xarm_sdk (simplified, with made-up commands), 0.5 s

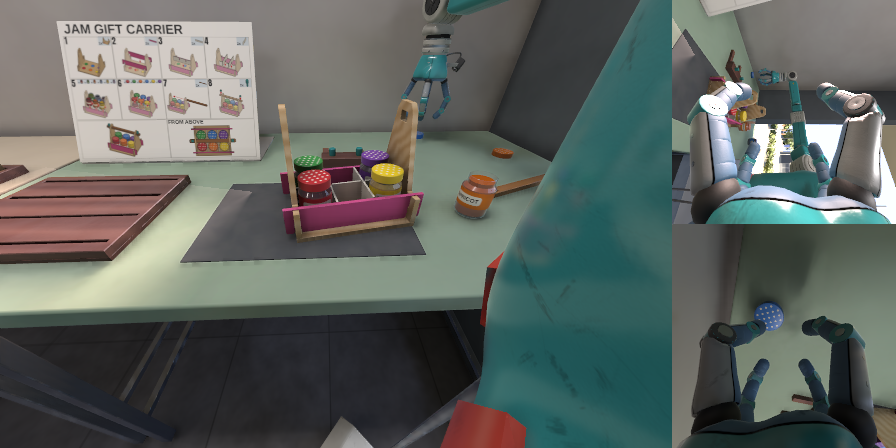R 396 -717 53, -1 1 -100, -34 94 1, 56, tips 0 -35 123, 34 0 123, 0 34 123, -34 0 123. L 389 -19 215, 18 -98 -1, 70 12 70, 91, tips 0 53 123, 52 0 123, 0 -52 123, -53 0 123. Base. Head -49 38. Camera 134 -65 184, 52 -60 -61, -75 -66 0
right.set_servo_cartesian([396.5, -716.5, 52.7, 179.2, -0.3, -160.2])
right.set_gripper_position(376)
right.move_thumb(0.0, -34.8, 123.1)
right.move_index(34.4, 0.0, 122.8)
right.move_middle(0.0, 34.3, 122.8)
right.move_ring(-34.5, 0.0, 123.1)
left.set_servo_cartesian([388.9, -19.4, 215.4, 90.5, 45.2, 10.7])
left.set_gripper_position(615)
left.move_thumb(0.0, 52.6, 122.9)
left.move_index(52.3, 0.0, 123.1)
left.move_middle(0.0, -52.0, 123.0)
left.move_ring(-53.1, 0.0, 123.1)
base.move(0.0, 0.0, 0.0)
head.move(-48.7, 37.5)

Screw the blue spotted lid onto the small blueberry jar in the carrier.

right.set_servo_cartesian([402.0, -737.8, 29.8, 180.0, -0.9, -162.2])
right.set_gripper_position(377)
right.move_thumb(0.0, -35.3, 123.0)
right.move_index(34.8, 0.0, 122.9)
right.move_middle(0.0, 34.8, 122.8)
right.move_ring(-34.7, 0.0, 123.0)
left.set_servo_cartesian([388.8, -19.2, 215.2, 90.5, 45.2, 10.6])
left.move_thumb(0.0, 53.5, 123.0)
left.move_index(52.0, 0.0, 122.9)
left.move_middle(0.0, -52.4, 122.9)
left.move_ring(-53.2, 0.0, 123.1)
